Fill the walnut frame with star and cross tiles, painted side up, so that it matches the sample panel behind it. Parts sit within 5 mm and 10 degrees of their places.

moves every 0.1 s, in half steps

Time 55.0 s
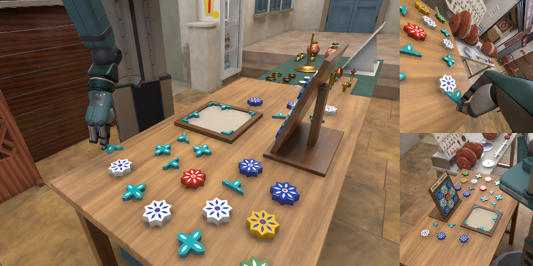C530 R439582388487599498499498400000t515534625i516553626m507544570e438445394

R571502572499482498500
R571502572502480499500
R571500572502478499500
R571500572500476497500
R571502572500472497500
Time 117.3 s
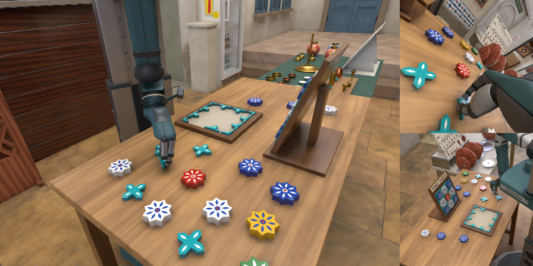C530 R479592382492600495533498406005t515533625i515562626m506544571e473453395

R508460519501496502500
R517462537500492500500
R527466557500488500500
R532478575500482500500
R539490588500478500500
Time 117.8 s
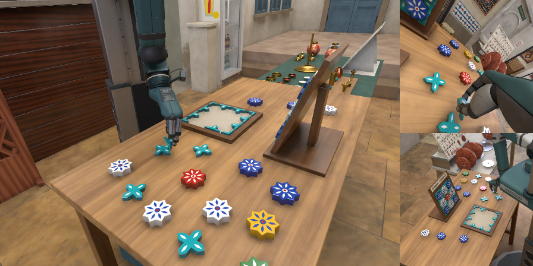C530 R484582394492600494542498409005t515533625i515562626m506544571e480446397

R542500596500476500500
R542502596500472500500
R543502597500470500500
R543500597500468500500
R541506594500466500500
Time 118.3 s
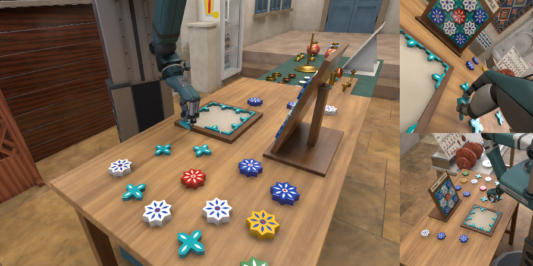C530 R493582416493599492562498421005t515533625i515562625m506544571e499453406

R538516584500466500500
R532522568500472500500
R523520550502480499500
R514512529502488499500
R507504513
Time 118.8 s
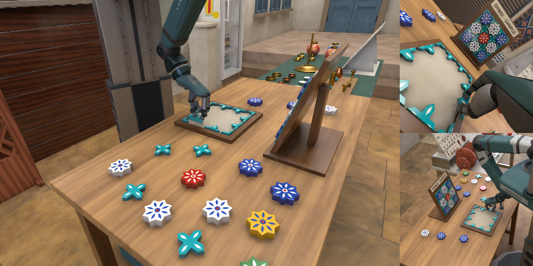C530 R501587434495599491579498439005t515533625i515562625m506544571e513461418

hold
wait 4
R500500500
hold
hold
R500508500498498501500
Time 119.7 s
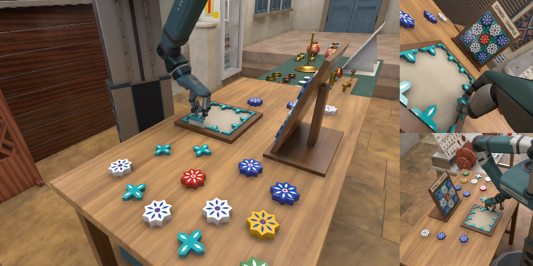C530 R501587435495599491580498440005t515533625i515562625m506544571e514461419

R498516501497496502500
R498518501498496501500
R501516502498498501500
R500514500
R500510500
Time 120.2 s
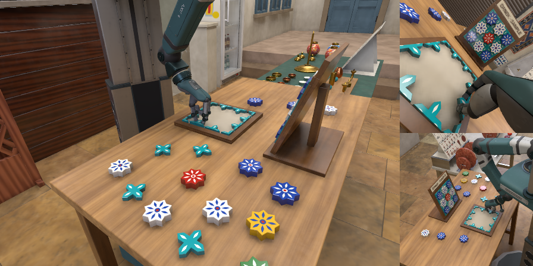C530 R501591435495599489581498442005t515533625i515562625m506544571e514465419

R499504498
R498502497500502500500
hold
R499500498
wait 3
Rt500502499i500499499m500500499
